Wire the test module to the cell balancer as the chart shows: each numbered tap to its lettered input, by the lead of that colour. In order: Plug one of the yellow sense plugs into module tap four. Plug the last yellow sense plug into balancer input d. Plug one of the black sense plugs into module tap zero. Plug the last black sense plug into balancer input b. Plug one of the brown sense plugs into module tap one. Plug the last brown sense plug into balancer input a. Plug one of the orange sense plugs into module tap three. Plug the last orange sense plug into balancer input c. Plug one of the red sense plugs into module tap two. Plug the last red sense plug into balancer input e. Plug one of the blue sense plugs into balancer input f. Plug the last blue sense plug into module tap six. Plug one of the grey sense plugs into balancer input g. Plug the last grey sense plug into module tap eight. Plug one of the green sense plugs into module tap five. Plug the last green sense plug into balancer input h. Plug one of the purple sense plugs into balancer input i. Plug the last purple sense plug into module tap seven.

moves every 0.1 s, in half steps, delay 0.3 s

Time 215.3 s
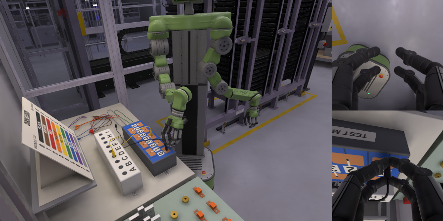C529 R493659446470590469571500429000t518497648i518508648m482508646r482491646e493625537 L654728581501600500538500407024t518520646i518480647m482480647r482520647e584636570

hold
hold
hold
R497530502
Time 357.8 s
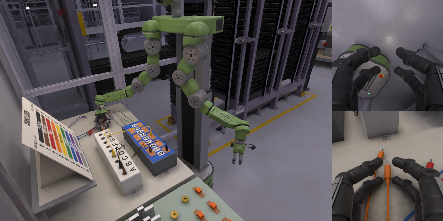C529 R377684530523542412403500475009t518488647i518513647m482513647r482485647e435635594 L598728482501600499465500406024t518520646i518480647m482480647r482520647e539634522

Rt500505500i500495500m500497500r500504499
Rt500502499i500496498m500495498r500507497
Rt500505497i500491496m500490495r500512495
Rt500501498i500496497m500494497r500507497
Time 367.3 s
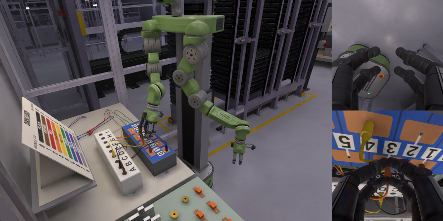C529 R461657462470591470571500429000t518495646i518506647m482508646r482491647e473630551 L598728482501600499465500406024t518520646i518480647m482480647r482520647e539635522

R499508503t500514494i500480490m500480491r500521490
R499514503t500516492i500477487m500477488r500524487
R499520503r500524487
R499522503i500476487m500477487r500524487
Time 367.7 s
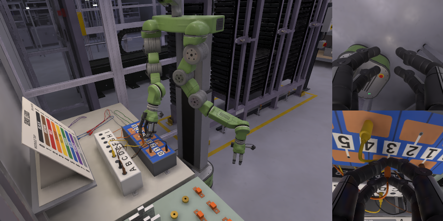C529 R461657462470590470571500429000t518495646i518506647m482508646r482491647e473630551 L598728482501600499465500406024t518520646i518480647m482480647r482520647e539635522

R499530503
R498536504
R498536504m500477488
hold
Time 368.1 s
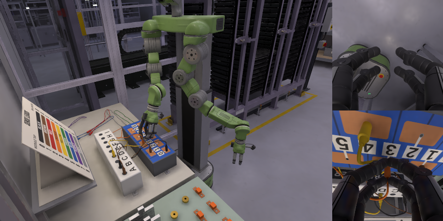C529 R461659461470590469571499429000t518496646i518506647m482507646r482491646e473631552 L599728483500600499465500406024t518520646i518480647m482480647r482520647e539635522

R497530502505500497500
hold
hold
R497534502
R497538502
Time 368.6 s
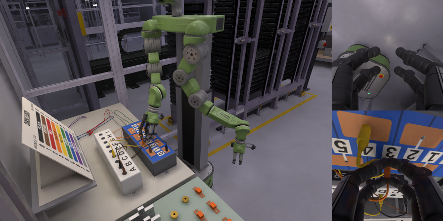C529 R461660462469589468570499429000t518496646i518506647m482508646r482491646e474632553 L599728483500600499465499406024t518520646i518480647m482480647r482520647e539635522

R497540502
hold
hold
hold
hold
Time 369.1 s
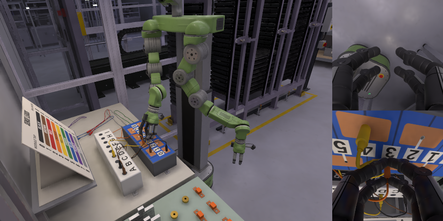C529 R461660461469589467570498429000t518496646i518506647m482507645r482491646e474632553 L599728483500600499465499406024t518520646i518480647m482480647r482520647e539635522

R497528502i500477488m500478489r500524489
R497516502t500514492i500479488m500479490r500522490
R497506502t500513493i500480489m500480491r500521491
R497496502i500480490m500481491
R497490502i500481490m500482491r500520491
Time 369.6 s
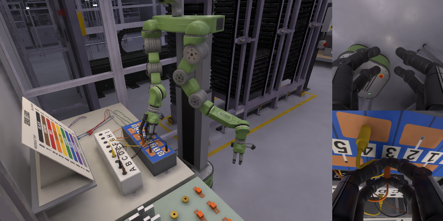C529 R461660462469589468570499429000t518496646i518506647m482507646r482491646e474632553 L599728483500600499465499406024t518520646i518480647m482480647r482520647e539635522

R497484502t500512494m500482491
R498478501m500482491r500519491
R498474501i500482491m500482492
R498470501
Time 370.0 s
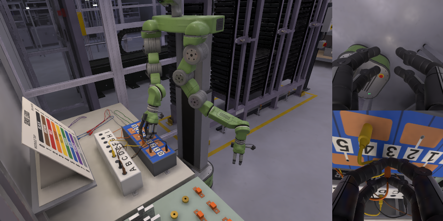C529 R461659462470591470571500429000t518496646i518506647m482508646r482491646e473631552 L598728482501600500465500406024t518520646i518480647m482480647r482520647e539635522

R498470501t500509496i500485493m500487494r500511495
R499456498
R499452503t500510495i500484492m500487493r500511495
R499450503t500512494i500483491m500485492r500513494
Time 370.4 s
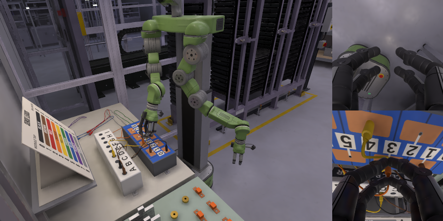C529 R461655462471591471571500429000t518496646i518506647m482505646r482497645e473630551 L598728482501600500465500406024t518520646i518480647m482480647r482520647e539635522

R499450503i500482491m500484492r500514493
R501458502r500514493
R501470502
R499486503t500505498i500492497m500494497r500504498
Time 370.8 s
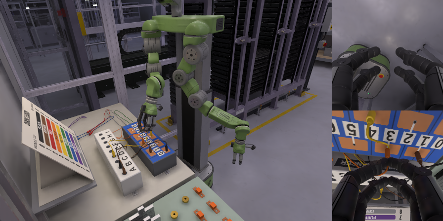C529 R461644462471591470570499429000t518495647i518506647m482506646r482495645e474625547 L598728482501600500465500406024t518520646i518480647m482480647r482520647e539635522

R499494503t500502498i500495498m500497498r500501499
Ri500495498r500501499
Ri500495497
R499500503500498500500t500503498i500496497m500497498
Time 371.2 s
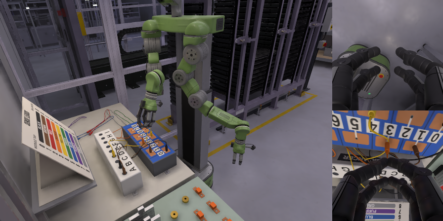C529 R461640462470591470570500429000t518495647i518506647m482507647r482495646e474623546 L598728482501600500465500406024t518520646i518480647m482480647r482520647e539635522

R497500507500488500500t500498499i500501499m500502499r500497500
R495502511500474500500t500489500i500511500m500510500r500489501
R490504514500460500500t500483501i500517501m500516501r500484501
R487506516500448500500t500486501r500486501
R484506516500442500500
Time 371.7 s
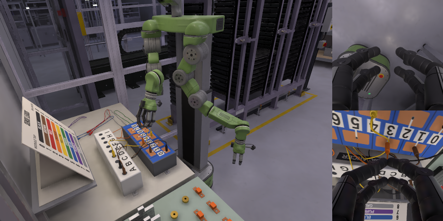C529 R460640462473591468577500436002t518490646i518509646m482509645r482491646e473624548 L598728482501600500465500406024t518520646i518480647m482480647r482520647e539635522

R483508514500440500500t500498500i500503500m500503500r500497500
R483508514500440500500
R484506511500440500500t500501500e471518510 Le502498499
R484506511498440501500
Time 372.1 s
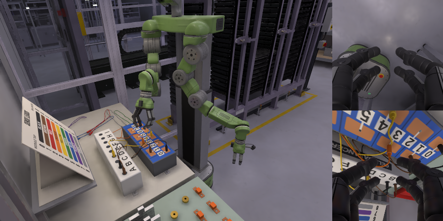C529 R458642465488591460596500470031t518477647i518523647m482523647r482477647e468629553 L598728482501600499465500406024t518520646i518480647m482480647r482520647e539635522

R482506510500440500500i500499500m500499500r500501500
R482506510500440500500t500501500
R483506507500442500500
R487506506500452500500
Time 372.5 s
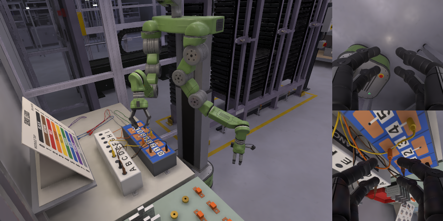C529 R455643466505591458599500514030t518477647i518523647m482523647r482477646e462631555 L598728482501600499465500406024t518520646i518480647m482480647r482520647e539634522

R492506503500466500500
R501520497500482500500
R505534489
R510550483
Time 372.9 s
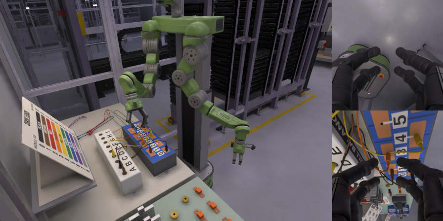C529 R453645467520591463588500547028t518478647i518522647m482522647r482478646e457630553 L598728482501600500465500406024t518520646i518480647m482480647r482520647e539634522

R514560481
R513558484
R513548486
R509532492
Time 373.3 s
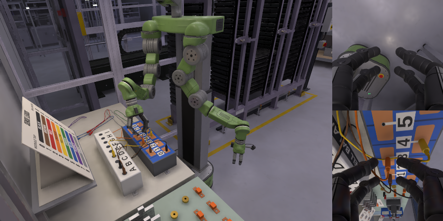C529 R454655463521591464587500549028t518478647i518522647m482522647r482478646e458632553 L598728482501600500465500406024t518520646i518480647m482480647r482520647e539634522

R505518494
R508506490
R512500482
R516500474
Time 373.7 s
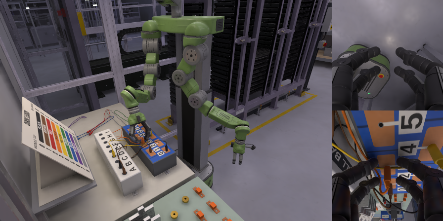C529 R456662461521591463587500549028t518478647i518522647m482522647r482478646e459633554 L598728482501600499465500406024t518520646i518480647m482480647r482520647e539634522

R518500470
R520500469
R518500470i500501500
R516498474
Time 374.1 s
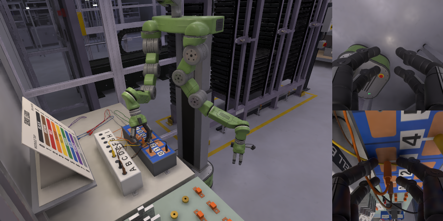C529 R458662456521591463587500549027t518478647i518522647m482522647r482478646e460632551 L598728482501600499465500406024t518520646i518480647m482480647r482520647e539634522

R514496478t500499500
R510488486t500498500
R504480495
R496476505t500497501
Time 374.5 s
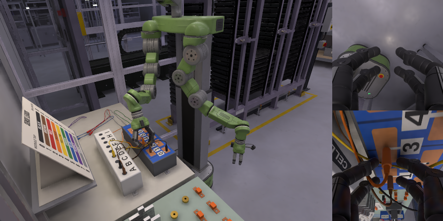C529 R462662450521591464587500549027t518480646i518523646m482522647r482478646e461628545 L598728482501600499465500406024t518520646i518480647m482480647r482520647e539634522

R491478518
R482484537
R473490553t500501500
R468498559
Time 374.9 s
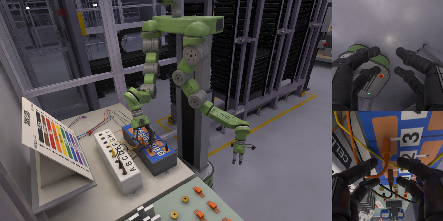C529 R462659450521591463587500549029t518477647i518523646m482522647r482478646e461627545 L598728482501600500465500406024t518520646i518480647m482480647r482520647e539634522

R468504556
R479504536
R493502515
hold
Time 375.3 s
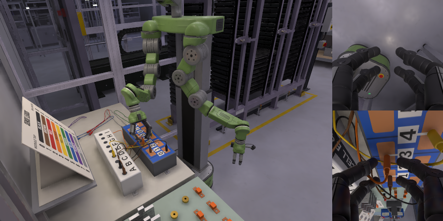C529 R456658461520590463587501549029t518478647i518522646m482522647r482478646e459632553 L598728482501600499465500406024t518520646i518480647m482480647r482520647e539634522

hold
Rr500499500
hold
Rt500506500i500496500m500495500r500504500
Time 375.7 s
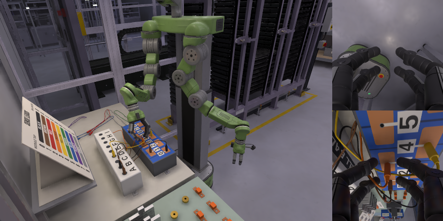C529 R455658463520591463587500549029t518478647i518522646m482522647r482478646e459633554 L598728482501600500465500406024t518520646i518480647m482480647r482520647e539634522

R499502503i500495500
R499504503500498500500t500506500m500495500r500505500
Rt500506500i500495500m500495500r500505500
Rt500506500i500495500m500495500r500505500
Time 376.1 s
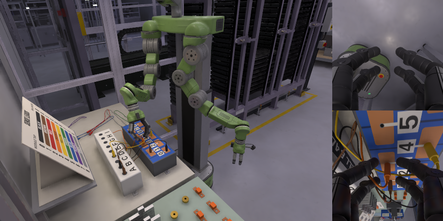C529 R455658463520591463587500549022t518482647i518520646m482519647r482481646e459633554 L598728482501600499465500406024t518520646i518480647m482480647r482520647e539634522

Rt500506500i500495500m500495500r500505500
Rt500506500i500495500m500495500r500505500
Rt500506500i500495500m500495500r500505500
Rt500506500i500495500m500495500r500505500
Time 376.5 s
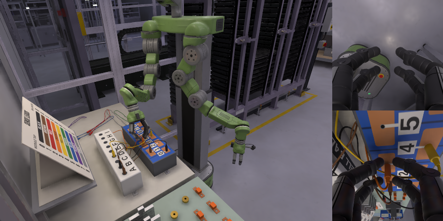C529 R455659463521591463587500550010t518488647i518515647m482514647r482485647e459633554 L598728482501600500465500406024t518520646i518480647m482480647r482520647e539634522

Rt500506500i500495500m500499500r500506500
Rt500505500i500495500r500506500
Rt500504499i500494499r500501499
Ri500493499
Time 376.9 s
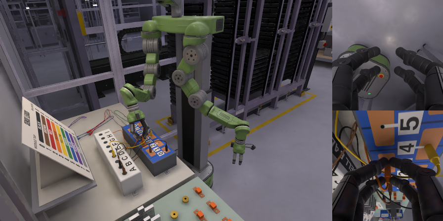C529 R455659463521591463587500550000t518496648i518510647m482510647r482489647e459633554 L598728482501600499465500406024t518520646i518480647m482480647r482520647e539634522

Ri500492499m500499499r500500499
Ri500491498
Rt500506497i500493496m500494498r500505498
Rt500511495i500487493m500488495r500511495
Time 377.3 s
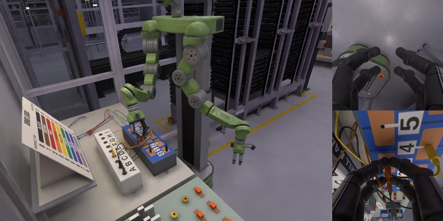C529 R455659463521591463587500550000t518496648i518508649m482511647r482490647e459633554 L598728482501600500465500406024t518520646i518480647m482480647r482520647e539634522

R499502503t500516491i500479488m500481491r500519491
R499508503t500519489i500474485m500476488r500523488
R499514503m500477488r500523488
R499520503
R501528504t500518490
R499530503
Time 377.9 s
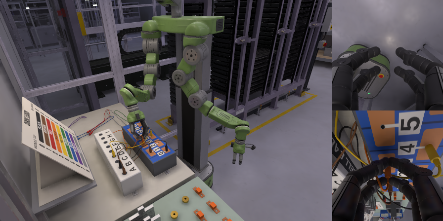C529 R455659463521590463587500550000t518498647i518508647m482509646r482492646e459633554 L598728482501600499465500406024t518520646i518480647m482480647r482520647e539634522

R499530503
Rt500517491i500475487m500479490r500521490
Rt500513494i500481491m500485494r500515494
Rt500508497i500488495m500492498r500508498
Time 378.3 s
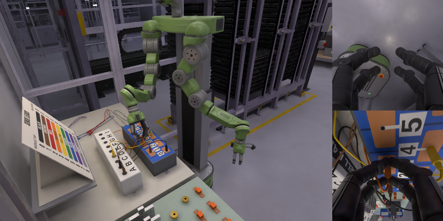C529 R455660462521590461587501550000t518498647i518508647m482509645r482492645e459634555 L598728483500600499465499406024t518520646i518480647m482480647r482520647e539634522

hold
Rt500509496i500488495
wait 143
R501520504t500509496i500488495
R499512503t500504497i500493496m500495499r500504499
R501506502t500494498i500501498m500502500r500498500
R501502502t500488499i500507499m500506501r500493501
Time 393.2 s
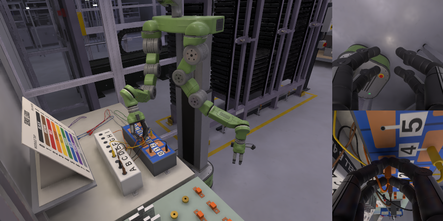C529 R455660462521589461587501550000t518497648i518508648m482509645r482491646e459634555 L599728483500600499465499406024t518520646i518480647m482480647r482520647e539634522

R501500502t500489500i500508500m500507501r500493501
Rm500506501r500493501
Rt500497500i500503500
Rm500501500r500498500
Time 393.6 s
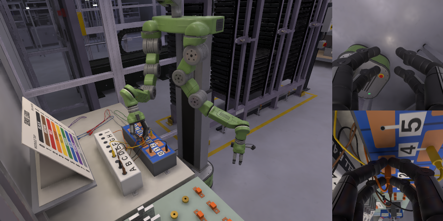C529 R455660462521590463587500550006t518489646i518511646m482512646r482488646e459633555 L598728482501600500465500406024t518520646i518480647m482480647r482520647e539634522

Rr500501500
R499498503500502500500i500501500r500501500
R501496504503508501500
R502492506506518501500
R506488508509532503500
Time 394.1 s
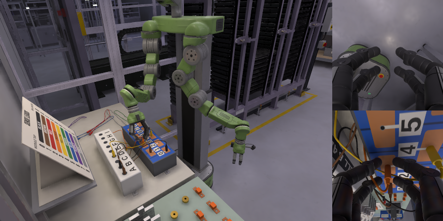C529 R455660462521591463587500550016t518484647i518516647m482517647r482483647e459633554 L598728482501600499465500406024t518520646i518480647m482480647r482520647e539634522

R507484510513546505500
R508484509519554506500
R510482508521560505500
R509482506521564502500
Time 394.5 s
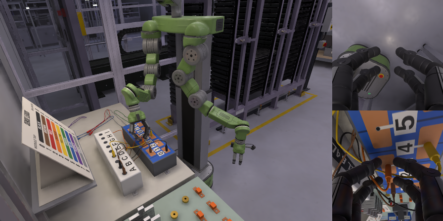C529 R455659463515592465593499538017t518484647i518517647m482517647r482484647e460633554 L598728482501600500465500406024t518520646i518480647m482480647r482520647e539634522

R506484505522564500500
R505482504521564495500
R506482501522564492500
R502482499520564491500r500500499
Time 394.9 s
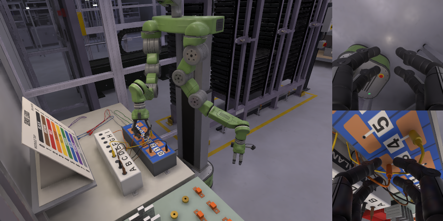C529 R457656465498597477600500491017t518484647i518516647m482517647r482484647e465626548 L598728482501600500465500406024t518520646i518480647m482480647r482520647e539634522

R498484497519564489500e494448460
R494484495518562488500e488442465 Le502500499
R490484492515564487500r500499500
R489484491513564484500
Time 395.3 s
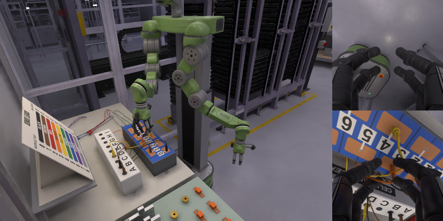C529 R457653465496600492588499453017t518484647i518516647m482517647r482484647e465618542 L598728482501600500465500406024t518520646i518480647m482480647r482520647e539634522

R487486492512564482500
R484486491509562482500
R482486491506562481500r500499501
R483488490504564478500
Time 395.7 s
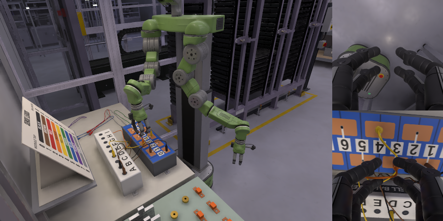C529 R456650463507600505553500415017t518484647i518516647m482517647r482484646e460604534 L598728482501600500465500406024t518520646i518480647m482480647r482520647e539634522

R480490489501564477500
R479492490500562478500r500501500
R477494491498562480500
R475496493495564479500
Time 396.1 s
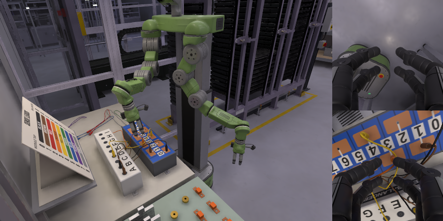C529 R453647460524597503510500401017t518484647i518516647m482517647r482483647e454598533 L598728482501600500465500406024t518520646i518480647m482480647r482520647e539634522

R473498497492564478500
R472498502489562481500e488544550
R468500510488562482500e495552559
R464502518486562483500e501556568
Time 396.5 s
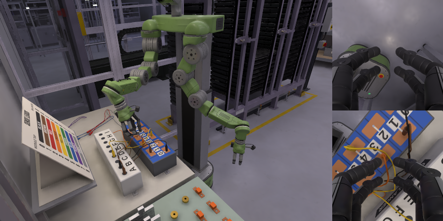C529 R449646457535593490471500404017t518484647i518517647m482517647r482484647e450600537 L598728482501600500465500406024t518520646i518480647m482480647r482520647e539634522

R459504526484560484500e506554576
R458506534484560487500e511558580 Le500498500
R455506541482560488500
R452508547482558491500
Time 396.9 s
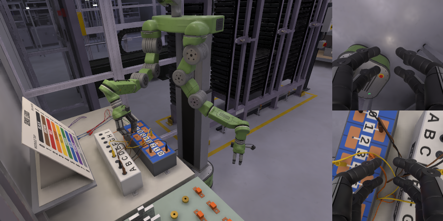C529 R441646458536585462428500431017t518484647i518517647m482517647r482484647e449612553 L598728482501600499465500406024t518520646i518480647m482480647r482520647e539635522

R451510553481558494500
R450512558481558496500
R449514564481556496500
R448516570480556499500
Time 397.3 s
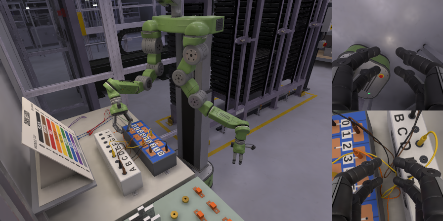C529 R432647465524578442407500462017t518484647i518517647m482517647r482484647e452621566 L598728482501600499465500406024t518520646i518480647m482480647r482520647e539635522

R447518575480558502500
R448520580481556504500
R449522584482556505500
R446524588484556509500
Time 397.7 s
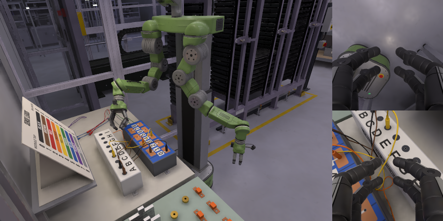C529 R421650477498568427400501503017t518484647i518517647m482517647r482484647e461629585 L598728482501600499465500406024t518520646i518480647m482480647r482520647e539635522

R446526591485556510500
R443528593484554511500
R442530596485552513500
R441532597487552514500
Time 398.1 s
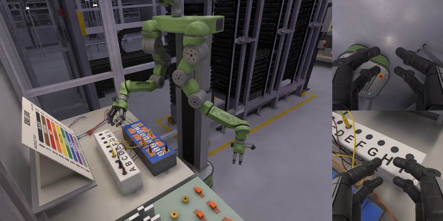C529 R409653494466558426409501542017t518484647i518517647m482517647r482484647e473633603 L598728482501600499465500406024t518520646i518480647m482480647r482520647e539635522

R443536593490548514500
R448540582494540512500
R459542564497530509500
R478540535499518506500
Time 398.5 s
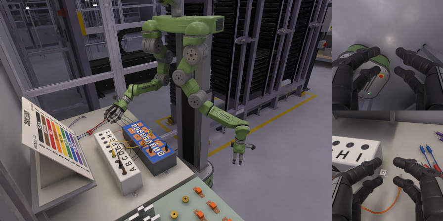C529 R396658514437547438431501572017t518484647i518517647m482517647r482484647e482633614 L598728482501600499465500406024t518520646i518480647m482480647r482520647e539635522

R491534511
hold
R498508501
R500502500500500500500
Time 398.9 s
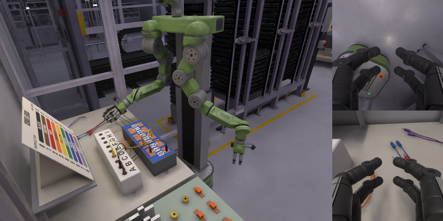C529 R388667527422540452448501585017t518484647i518517647m482517647r482484647e485636617 L598728482501600499465500406024t518520646i518480647m482480647r482520647e539635522

hold
B502502500
B509509501
B519519502
